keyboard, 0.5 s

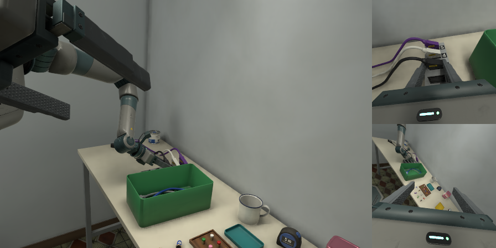R -113 77 342, 45 47 76, 87 -43 -25, 128. L -52 573 1126, 68 57 45, 56 -1 -83, 55. Camera 627, 2 30 95, 100 -8 0

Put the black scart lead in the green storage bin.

R> w1 L> a1 r20 w1 x10
